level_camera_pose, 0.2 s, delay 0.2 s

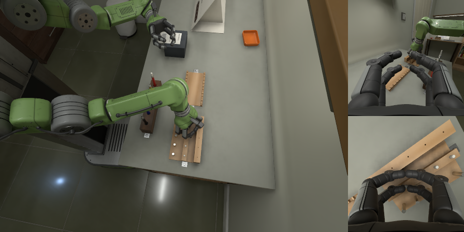R 43 683 202, 25 94 -22, -66 0 -75, 0, tips 18 -8 130, 18 6 131, -18 9 131, -18 -9 131. L -52 527 551, 44 0 -90, -90 0 -44, 18, tips 18 17 147, 18 -17 147, -18 -17 147, -18 17 146. Base. Camera 716, -4 93 37, 100 5 0
R511671300525594478434500425000t500500500i500500500m500500500r500500500 L487632388544500410410500456018t500500500i500500500m500500500r500500500 B500500500

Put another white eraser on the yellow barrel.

R511663301t500501499i500497498m500495498r500505498 L487632388544500410410500456017
